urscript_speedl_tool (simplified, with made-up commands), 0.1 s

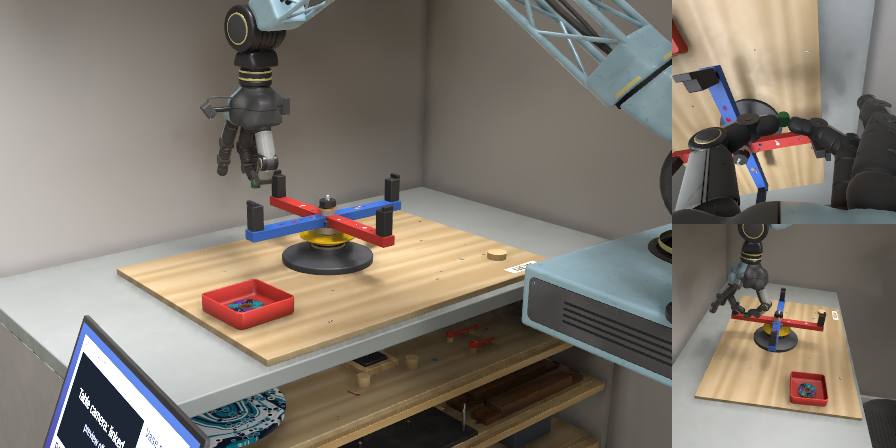R -148 401 1582, -3 100 3, -42 -3 91, 10, tips 0 -18 158, 30 102 173, 0 15 160, -30 102 173. Camera 559, 0 29 96, 100 0 0

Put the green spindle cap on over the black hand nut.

speedl(in_tool([-0.144, -0.084, -0.091, 0.08, 0.05, 0.63]), a=5)
rq_move(255)
set_thumb([0.000, 0.010, 0.000])
set_index([0.000, -0.017, 0.012])
set_middle([0.000, -0.010, -0.010])
set_ring([0.000, -0.017, 0.011])
